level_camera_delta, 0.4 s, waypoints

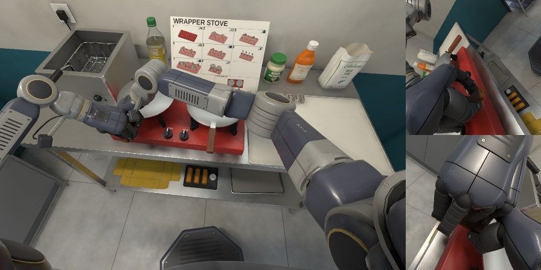R -231 529 377, 4 100 -1, -99 4 15, 1, tips 15 41 121, 24 60 124, 8 54 121, -10 42 56, -22 42 50. L -246 505 319, 7 98 21, -99 4 15, 17, tips 16 -32 123, 20 -63 125, 8 -64 125, -10 -42 56, -22 -42 51. Base. Head -7 57. Camera 665, 0 84 54, 100 0 0

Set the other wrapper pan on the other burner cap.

R499472501501499501499t507538474i495475488m497487493r500499501l501499501 L497496501500500501485t506455473i500527488m496524487r500500500l501501501
